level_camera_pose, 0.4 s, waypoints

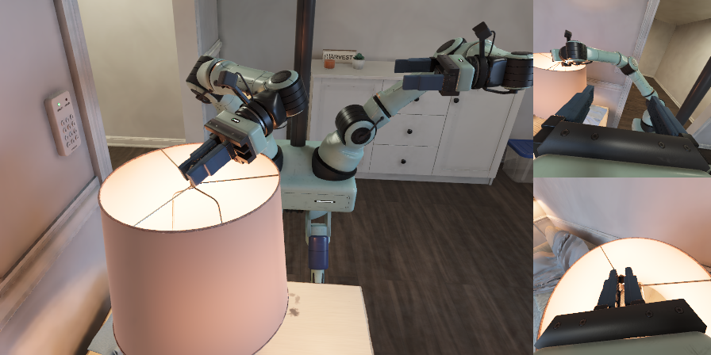R -114 307 546, -68 38 -62, -67 1 74, 13. L 294 224 834, -99 7 11, 11 -6 99, 94. Camera 1511, 1 50 87, 100 -1 0
R472577386432538438433501574013 L573556459401507511511494599094

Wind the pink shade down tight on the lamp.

R472576386439539431425500566028 L574556458
